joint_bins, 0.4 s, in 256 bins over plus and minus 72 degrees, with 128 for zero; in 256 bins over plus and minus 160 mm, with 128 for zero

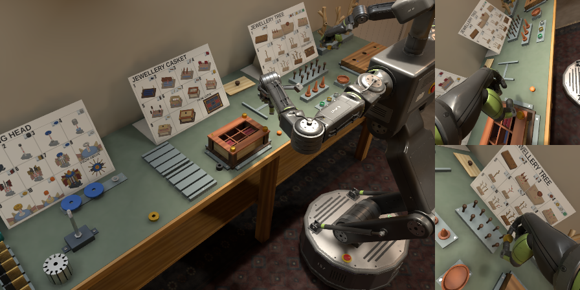R joints 107 64 -113 110 74 -47 34, 511 -258 152, 2 0 -100, 94 34 1, 8, tips 18 31 106, 18 62 108, 7 45 63, -11 43 56, -22 42 51. L joints 107 95 -107 124 105 -57 -26, 353 323 159, 0 -1 -100, -64 77 -1, 16, tips 17 -25 107, 18 -69 107, 6 -43 74, -10 -41 66, -21 -39 60. Torso joints 393. Base. Camera -480 1329 1125, 57 -49 -67, -66 -75 -1

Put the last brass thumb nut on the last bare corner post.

127 116 130 130 141 134 108 0 128 128 128 128 128 128 128 128 128 128 128 128 128 128 128 128 128 128 128 128 128 128 42 128 128 128 128 128 128 128 128 128 128 128 128 128 128 128 128 128 128 128
